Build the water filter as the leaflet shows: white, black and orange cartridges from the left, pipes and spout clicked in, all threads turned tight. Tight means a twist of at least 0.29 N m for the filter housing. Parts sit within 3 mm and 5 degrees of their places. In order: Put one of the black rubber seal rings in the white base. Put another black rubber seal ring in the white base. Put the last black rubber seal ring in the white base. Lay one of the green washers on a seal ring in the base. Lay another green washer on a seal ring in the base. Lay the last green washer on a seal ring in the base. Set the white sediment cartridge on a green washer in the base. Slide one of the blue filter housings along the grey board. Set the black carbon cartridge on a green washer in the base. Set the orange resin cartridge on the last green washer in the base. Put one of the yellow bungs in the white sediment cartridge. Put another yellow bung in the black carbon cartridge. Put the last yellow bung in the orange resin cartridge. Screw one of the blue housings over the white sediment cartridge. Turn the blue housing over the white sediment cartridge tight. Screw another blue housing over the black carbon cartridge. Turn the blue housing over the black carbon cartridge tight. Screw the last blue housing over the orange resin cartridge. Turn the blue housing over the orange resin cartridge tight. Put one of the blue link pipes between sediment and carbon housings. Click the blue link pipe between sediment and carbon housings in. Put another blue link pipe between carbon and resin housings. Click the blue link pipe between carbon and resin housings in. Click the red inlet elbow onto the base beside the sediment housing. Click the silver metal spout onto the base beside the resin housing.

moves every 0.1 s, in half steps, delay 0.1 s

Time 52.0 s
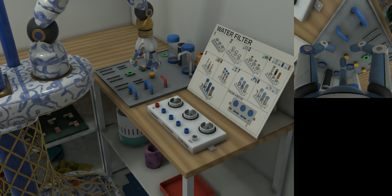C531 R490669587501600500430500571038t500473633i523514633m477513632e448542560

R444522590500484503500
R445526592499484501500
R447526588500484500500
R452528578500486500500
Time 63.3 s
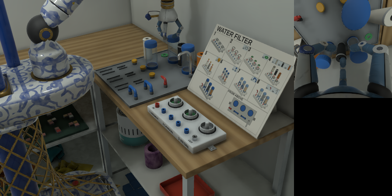C531 R515656639499600500532500595039t500473633i524514633m476514632e458561591

R487504606500520500500
R489512604501522499500
R489524596501524499500
R492556566501524499500
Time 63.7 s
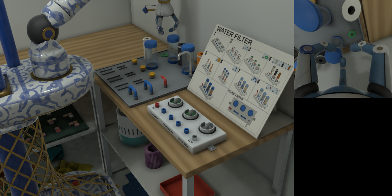C531 R512657662499600500547501589039t500473633i524514633m476514632e458575606

R497588535501522499500
R499594511501520499500
R501584501501516499500
R501560499501510499500
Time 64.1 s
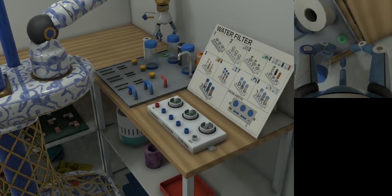C531 R511673672499600500561501579039t500473633i524514633m476514632e458590614

R501538499
R499518499
hold
hold
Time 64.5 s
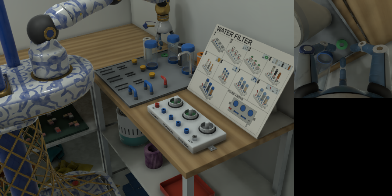C531 R511682672500600500564500577039t500473633i524514633m476514632e459595615

hold
hold
R504522496500510500500t500499500i501500500m499501500
R507542493500518500500
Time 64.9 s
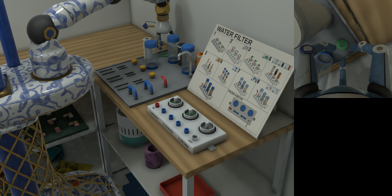C531 R511683672500600501565500576039t500473633i524514633m476514632e459595615

R506542495500516500500
R503530497500508500500t500499500
R500524500
R500520500
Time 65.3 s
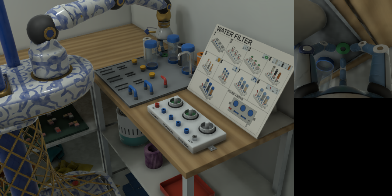C531 R512691670500600500572500570041t500472633i525514633m476514632e459601615

R500512500
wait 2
Rt500503500i497499500m502499500
Rt500506500i495498500m504497500
hold
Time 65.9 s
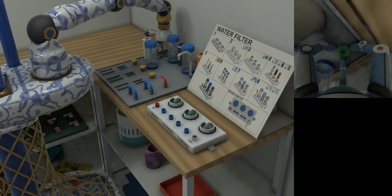C531 R512693671500600500572500570040t500472633i525514633m476514632e459603615

Rt500504500i495497500m504498500
Rt500498500i500499500m502499500
Rt500500499i497498498m503499499
R500498500t500502498i495497497m504497498
